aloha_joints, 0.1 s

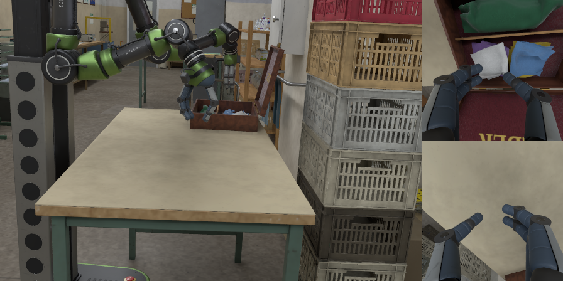R joints -5 -11 125 -16 -77 -157, 444 -219 1032, 0 0 -100, -94 34 0, 34, tips 0 -26 145, 12 25 147, -12 25 146. L joints 34 17 93 -24 -83 -132, 499 541 1028, 5 -10 -99, 11 99 -9, 36, tips 0 27 145, 12 -26 147, -12 -26 147. Torso joints 784. Base. Camera 593 -1505 1286, -8 97 -25, 99 9 5
[0.600, 0.295, 1.616, -0.414, -1.456, -2.305, 0.29, 0.000, 0.027, 0.145, 0.012, -0.026, 0.147, -0.012, -0.026, 0.147, -0.083, -0.184, 2.176, -0.276, -1.351, -2.744, 0.27, 0.000, -0.026, 0.145, 0.012, 0.025, 0.147, -0.012, 0.025, 0.146, 0.784, 0.000, 0.000, 0.000]

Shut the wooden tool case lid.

[0.630, 0.262, 1.698, -0.385, -1.486, -2.097, 0.29, 0.000, 0.027, 0.145, 0.012, -0.025, 0.147, -0.012, -0.026, 0.147, -0.083, -0.184, 2.176, -0.276, -1.351, -2.744, 0.27, 0.000, -0.026, 0.145, 0.012, 0.025, 0.146, -0.012, 0.024, 0.146, 0.784, 0.000, 0.000, 0.000]
